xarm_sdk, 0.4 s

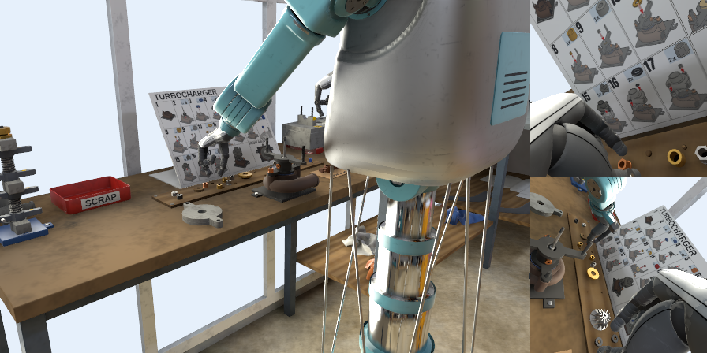R 404 -216 202, 0 0 -100, 71 70 0, 11, tips 15 29 124, 15 65 125, 6 44 75. L 548 117 52, 0 0 -100, -87 -49 0, 10, tips 16 -29 124, 15 -64 126, 6 -44 74. Base. Camera -413 838 406, 69 -66 -30, -69 -72 0
right.set_servo_cartesian([404.1, -216.3, 202.3, 179.8, 0.1, 134.5])
right.set_gripper_position(95)
right.move_thumb(15.2, 28.8, 123.8)
right.move_index(15.4, 65.3, 125.0)
right.move_middle(6.1, 43.8, 74.5)
left.set_servo_cartesian([547.6, 116.8, 52.3, 179.8, 0.1, -60.9])
left.set_gripper_position(85)
left.move_thumb(15.6, -29.5, 124.1)
left.move_index(15.4, -64.3, 125.5)
left.move_middle(6.3, -43.8, 74.3)
base.move(0.0, 0.0, 0.0)

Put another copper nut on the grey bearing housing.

right.set_servo_cartesian([404.1, -216.2, 202.3, 179.8, 0.1, 134.5])
right.set_gripper_position(98)
right.move_thumb(15.3, 29.3, 123.9)
right.move_index(15.1, 64.6, 124.9)
right.move_middle(6.1, 43.8, 74.0)
left.set_servo_cartesian([551.0, 130.4, 60.4, 179.8, 0.1, -62.4])
left.set_gripper_position(83)
left.move_thumb(15.6, -29.7, 124.1)
left.move_index(15.2, -64.1, 125.5)
left.move_middle(6.1, -43.0, 73.7)
base.move(-0.2, 0.0, 0.0)
